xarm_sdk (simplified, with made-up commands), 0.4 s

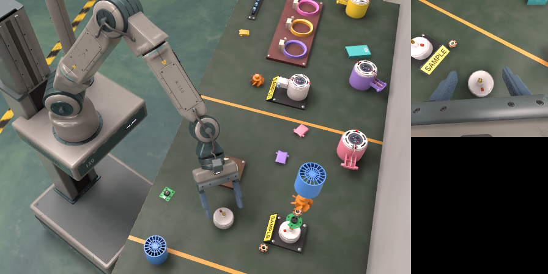R 653 -2 71, 58 -39 -71, -56 -83 0, 79. Base. Camera 925 -451 1140, -34 46 -82, 80 60 0
arm.set_servo_cartesian([653.4, -1.6, 71.3, 180.0, -44.5, -33.7])
arm.set_gripper_position(610)
base.move(0.0, 0.0, 0.0)

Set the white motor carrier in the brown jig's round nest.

arm.set_servo_cartesian([653.4, 0.4, 27.0, 180.0, -44.5, -33.7])
base.move(0.2, 0.0, 0.0)
